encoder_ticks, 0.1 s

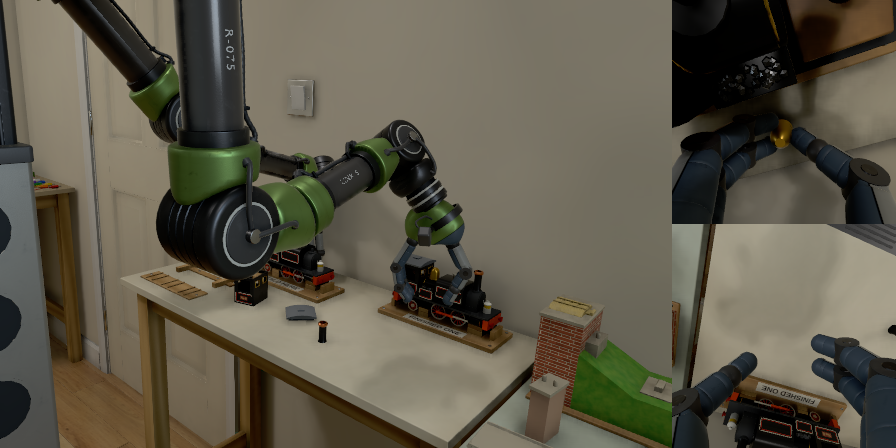R joints -1 -5 111 -36 -88 -118, 455 -277 131, 0 0 -100, -42 91 0, 46, tips 0 -32 145, 12 31 147, -12 31 147. L joints -12 33 41 -42 -70 -88, 653 170 24, 0 0 -100, 40 91 0, 9, tips 0 13 144, 12 -13 146, -12 -12 146. Torso joints 712. Base. Camera -269 -682 452, 74 62 -25, 65 -76 4
2032,1987,3316,1636,1048,705,46,0,-32,145,12,31,147,-12,31,147,1910,2422,2516,1569,1249,1044,9,0,13,144,12,-13,146,-12,-12,146,712,0,0,2048

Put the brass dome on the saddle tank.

2032,1986,3316,1636,1049,705,46,0,-31,145,12,32,147,-12,32,147,1910,2390,2638,1586,1181,982,0,0,8,142,12,-9,144,-12,-8,145,712,0,0,2048
